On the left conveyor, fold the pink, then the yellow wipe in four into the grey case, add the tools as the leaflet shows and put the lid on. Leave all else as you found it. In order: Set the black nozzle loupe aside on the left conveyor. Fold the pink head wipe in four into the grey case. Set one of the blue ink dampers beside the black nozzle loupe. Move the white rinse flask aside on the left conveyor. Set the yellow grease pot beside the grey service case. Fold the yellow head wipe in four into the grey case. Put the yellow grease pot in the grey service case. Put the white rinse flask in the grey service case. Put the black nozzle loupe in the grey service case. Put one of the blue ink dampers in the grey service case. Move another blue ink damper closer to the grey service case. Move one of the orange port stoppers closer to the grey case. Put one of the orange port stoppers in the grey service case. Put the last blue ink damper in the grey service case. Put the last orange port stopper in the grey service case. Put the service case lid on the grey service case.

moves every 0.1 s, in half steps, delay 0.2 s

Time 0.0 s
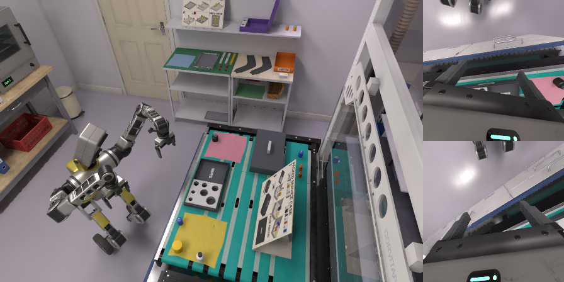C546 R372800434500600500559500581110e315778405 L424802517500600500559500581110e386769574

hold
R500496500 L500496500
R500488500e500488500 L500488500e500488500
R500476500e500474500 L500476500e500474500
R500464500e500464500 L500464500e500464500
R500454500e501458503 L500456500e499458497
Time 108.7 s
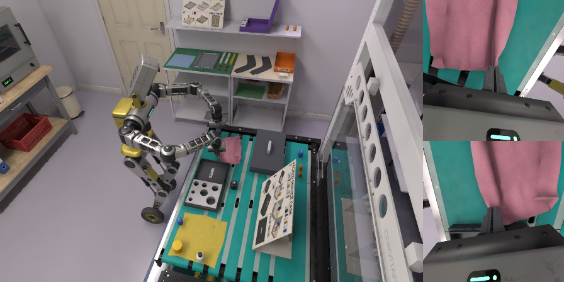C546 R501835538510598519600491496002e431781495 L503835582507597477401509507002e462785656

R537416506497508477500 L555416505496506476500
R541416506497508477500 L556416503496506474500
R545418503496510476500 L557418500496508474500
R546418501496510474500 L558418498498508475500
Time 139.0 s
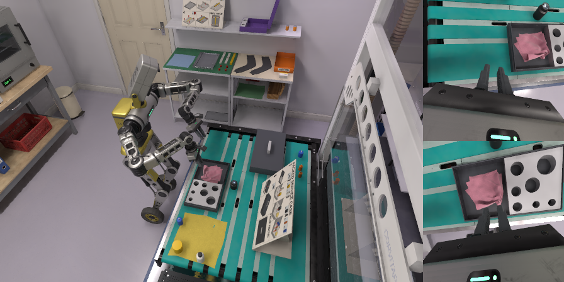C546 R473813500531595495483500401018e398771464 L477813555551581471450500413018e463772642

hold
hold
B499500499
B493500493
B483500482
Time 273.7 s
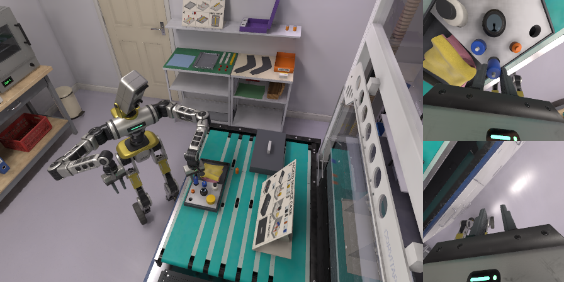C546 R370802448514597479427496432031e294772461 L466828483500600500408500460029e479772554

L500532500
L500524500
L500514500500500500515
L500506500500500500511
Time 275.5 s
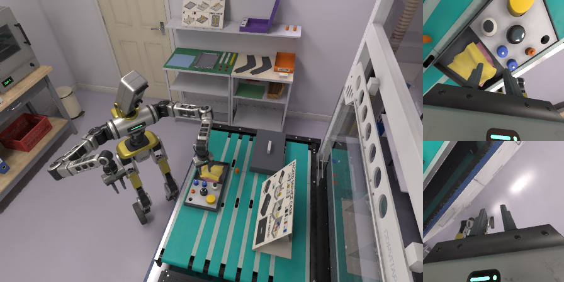C546 R370802448514597479427496432031e294772461 L483818489503600494408500460045e483769563

L594500534493500497500
L594500536493500497500
L594500536494500495500
L593500533493500497500
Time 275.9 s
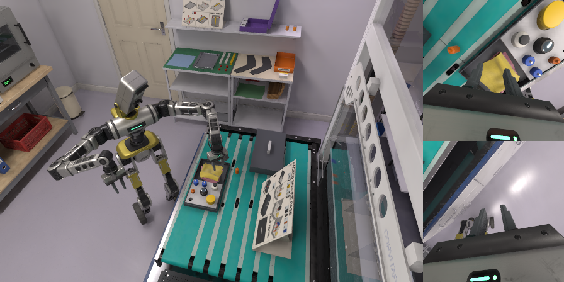C546 R370802448514597479427496432031e294772461 L503818497505599488408500460045e486769573

L590504534493500497500
L581522530493500497500
L565538525494500495500
L537530515
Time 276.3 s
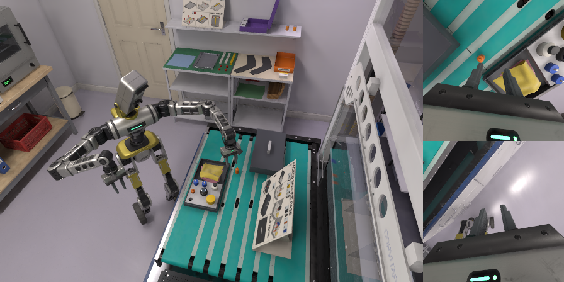C546 R370802448514597479427496432031e294772461 L523819505507598483408500460045e488771578

hold
L501500498
hold
hold
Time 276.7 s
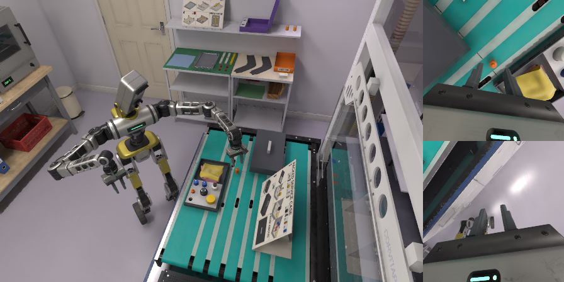C546 R370802448514597479427496432031e294772461 L529824507509598481408500460045e488774580

L498530499
L498558499
L500564500
L500550500
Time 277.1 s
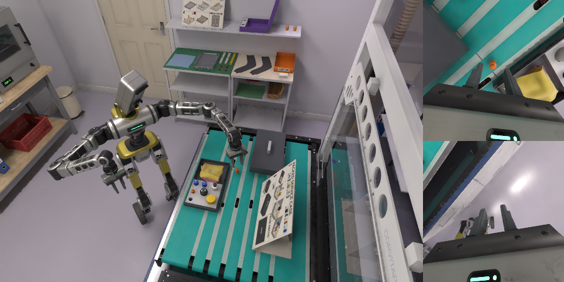C546 R370802448514597479427496432031e294772461 L529828507509598481408500460045e488775580

L498530499
L498516499500500500471
hold
L500502500
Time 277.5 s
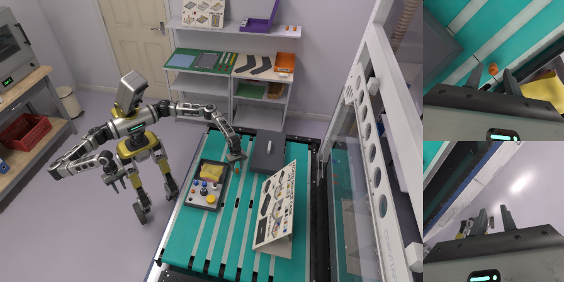C546 R370802448514597479427496432031e294772461 L529837507509598481408500460045e488779580

hold
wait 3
L500454500
L500408500
L493388497
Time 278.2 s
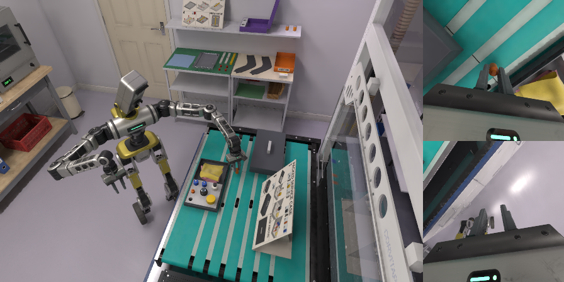C546 R370802448514597479427496432031e294772461 L529838507509598481408500460020e488779580

L483398488e494454489
L455428469
L427462452
L410486442
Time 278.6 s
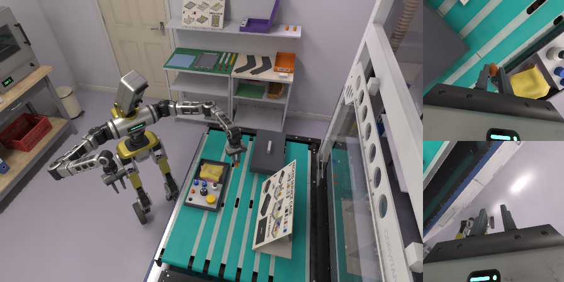C546 R370802448514597479427496432031e294772461 L527817506509598481408500460020e488771579

L406496440
L406500440
L406500440499500502500
L406500440
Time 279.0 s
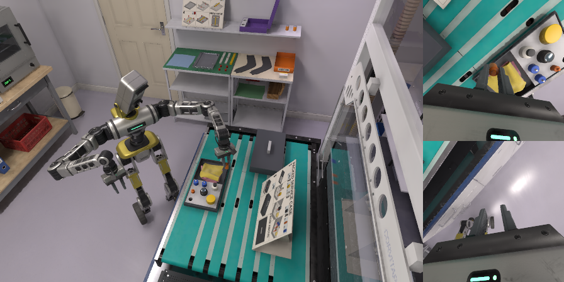C546 R370802448514597479427496432031e294772461 L510812494509598481408501460020e486768574

L406502440
L406502440e475490445
L406500440e469486442
L406498440
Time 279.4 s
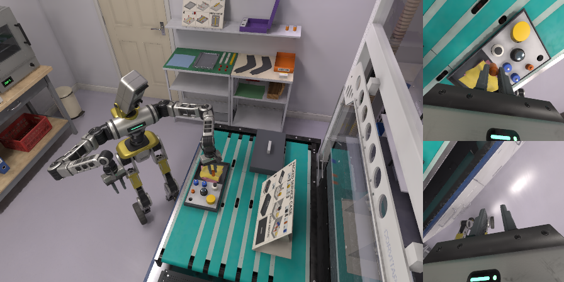C546 R370802448514597479427496432031e294772461 L490812481508598481408500460020e483767563

L408500441
L412506442
L420516448
L446536464
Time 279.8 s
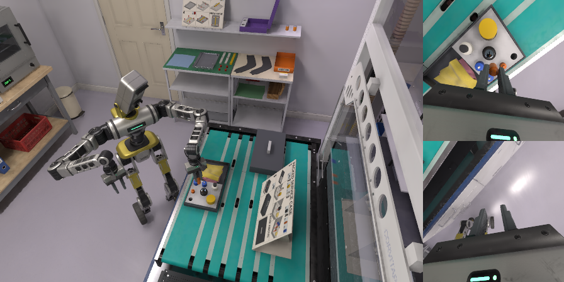C546 R370802448514597478427496432031e294772461 L470812468508598481408500460020e475765550

L473550483
L492536494
hold
hold
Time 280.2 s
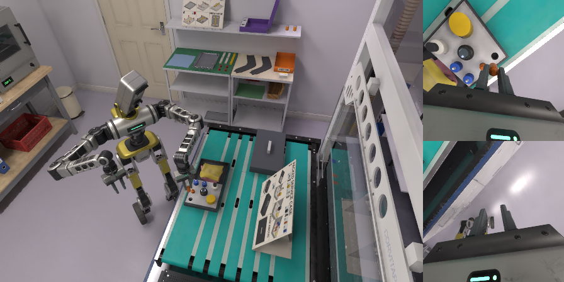C546 R370802448514597479427496432031e294772461 L457819460508598481408500460020e469768541

hold
L507514484
L512528468
L507536475
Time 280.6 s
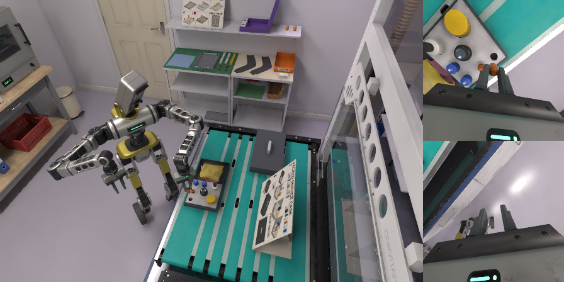C546 R370802448514597479427496432031e294772461 L457821460508598481408500460020e469769541

L502532490
L500524500
L502518501
L502518501
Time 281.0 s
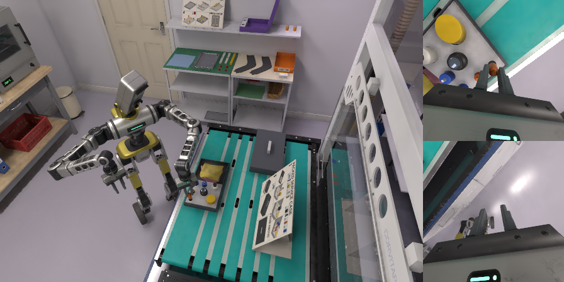C546 R370802448514597479427496432031e294772461 L459828456508598481408500460020e466772537

L500524500
L500528500
L500526500
L500518500
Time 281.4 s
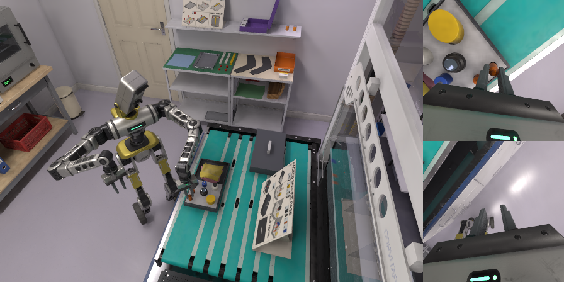C546 R370802448514597479427496432031e294772461 L459832456508598481408500460020e466774537

L500512500500500500515
L500508500500500500511
hold
hold
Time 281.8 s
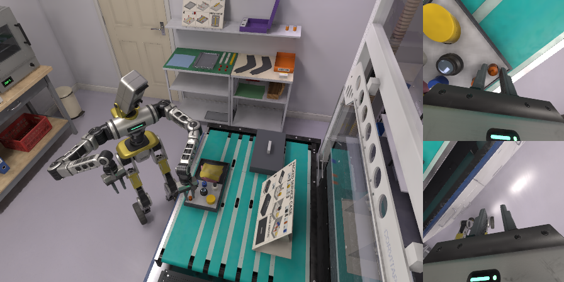C546 R370802448514597479427496432031e294772461 L459836456508598481408500460034e466777537

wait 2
L500456500
L505410504501498498500
L522396514498492495500
L545418531497486492500
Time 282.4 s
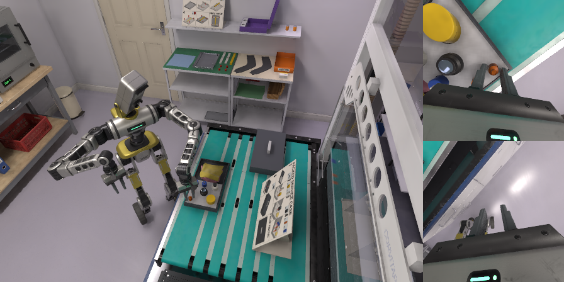C546 R370802448514597479427496432031e294772461 L459833456508598481408500460031e466775537

L571452547498482490500
L586482561498480490540
L595498567498480490540
L595500567496480489540
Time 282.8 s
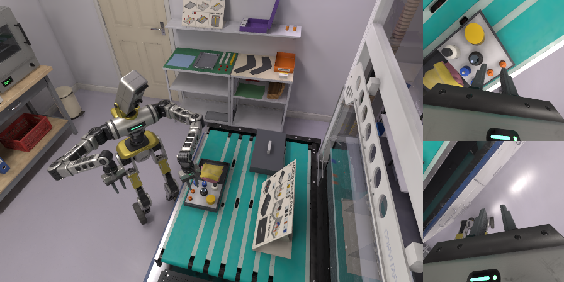C546 R370802448514597479427496432031e294772461 L468815462515597481412504452031e471766544

L593500566496482489540e537496568
L594500564496482489534e531494567
L596500565496480489500
L595500567493480490500
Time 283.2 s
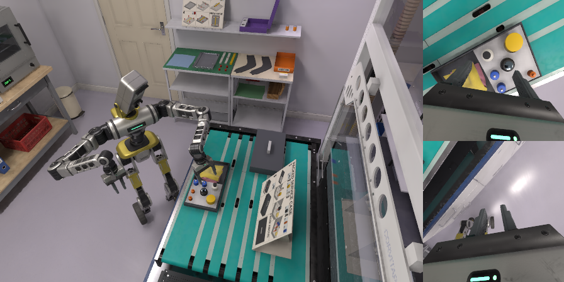C546 R370802448514597479427496432031e294772461 L488815476525595481421509440105e481766559

L595498567493482490500
L595498567494482489500
L593498566494482489500
L593498566492482490500
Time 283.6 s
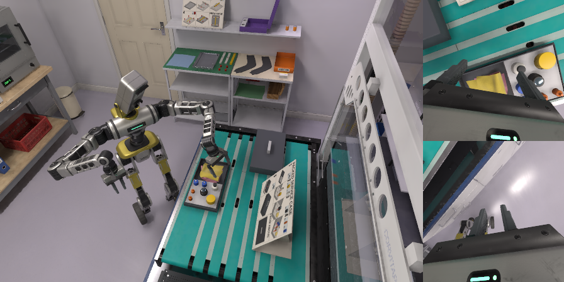C546 R370802448514597479427496432031e294772461 L509815491535592481431511428110e486766573

L595498567492482490500
L595500567492482490500
L594498564492482490500e502504545
L593498566490482489500
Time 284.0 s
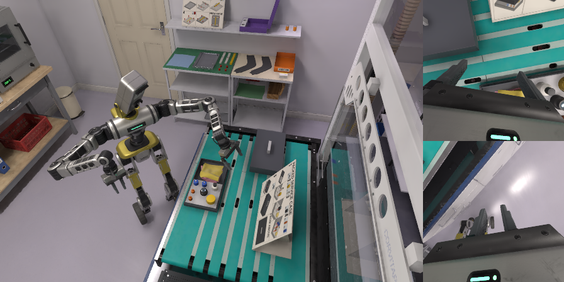C546 R370802448514597479427496432031e294772461 L529815505545588481442512419110e488769586

L593496566490482489500
L595500567490482489500
L594498564490484489500
L593498566490484489500
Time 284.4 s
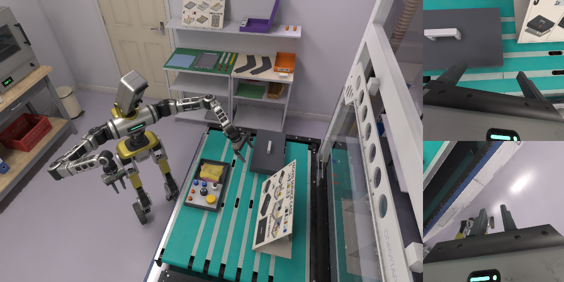C546 R370802448514597479427496432031e294772461 L549814520554582482455510411110e489771595

L593496566488484488500
L591500565487484490500
L586516561487486490500
L574526551489488491500
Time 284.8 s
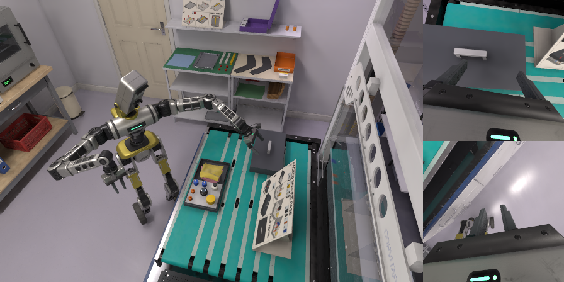C546 R370802448514597479427496432031e294772461 L569814534562576482466506406110e489773599

L543520531493492492500
hold
hold
hold
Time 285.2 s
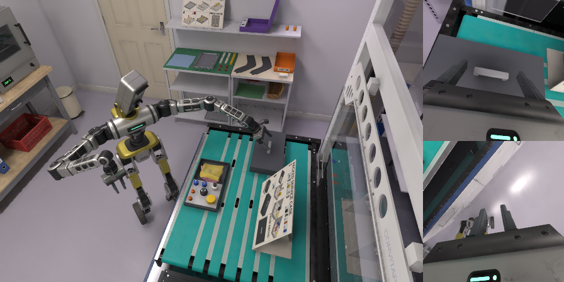C546 R370802448514597479427496432031e294772461 L584818545568571482475500403110e489776598

hold
hold
L501522498
L503542497e501506487
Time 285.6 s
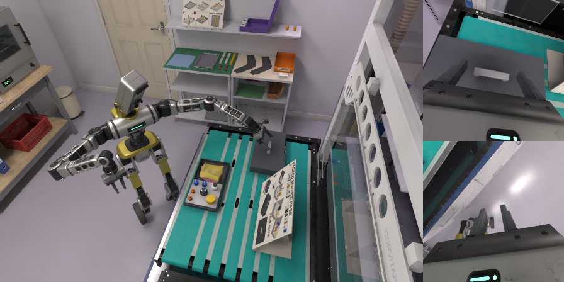C546 R370802448514597479427496432031e294772461 L584818545569570482475500403110e489776598

L503546497
L501536498500498500500
L498526499
L500514500500500500468
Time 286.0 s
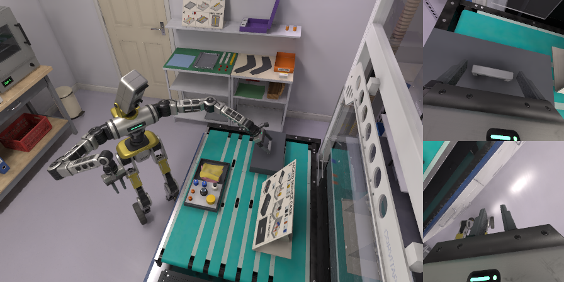C546 R370802448514597479427496432031e294772461 L585825545569570483475500403110e489778597

L499506502
L499504502
hold
hold
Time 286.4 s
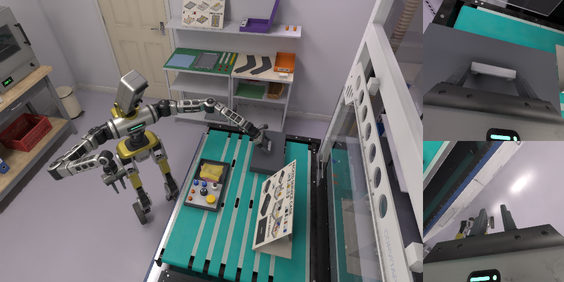C546 R370802448514597479427496432031e294772461 L585828545569570483476500403090e489779596

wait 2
L486484492
L469462481
L453436472
L441424466
L432428460
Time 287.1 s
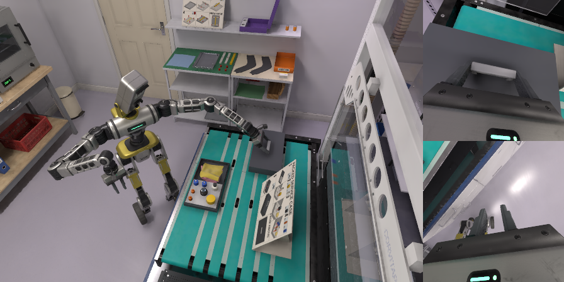C546 R371802448514597479427496432031e294772461 L582825543569571483476500403090e489777598

L426438455
L418454449
L412470447
L410482446e500486491
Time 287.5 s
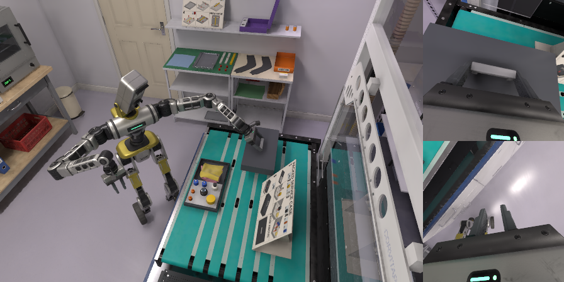C546 R370802448514597479427496432031e294772461 L568811535569571483476501403090e488773603

L411486444
L409488443
L407488444
L407488444
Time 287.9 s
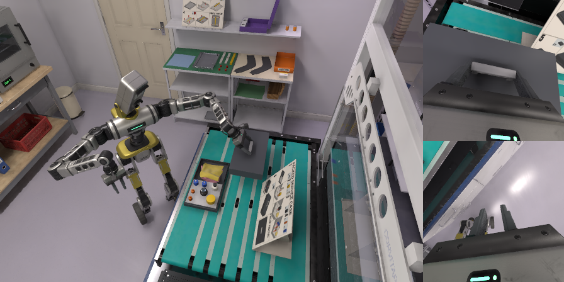C546 R370802448514597479427496432031e294772461 L549807524569571483476500403090e488771601

L408488445
L408490445e498480451
L408492445
L410492446
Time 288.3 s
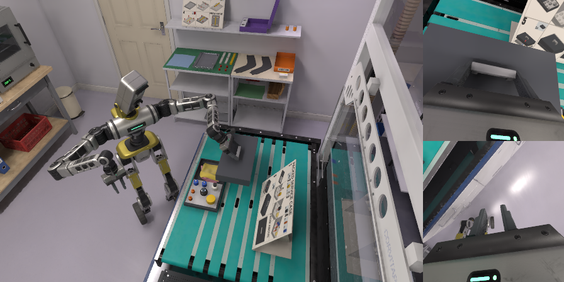C546 R370802448514597479427496432031e294772461 L529805512569571483476500403090e488769593

L408498447
L409500448
L410502446e482488428
L415502450e479486431
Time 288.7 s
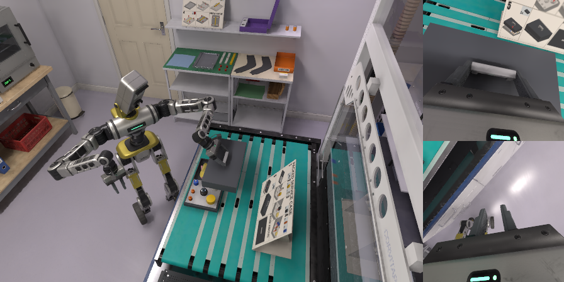C546 R370802448514597479427496432031e294772461 L510805500569571483476500403090e487766580

L423502456e476488436
L438502463
L451500471
L470500484
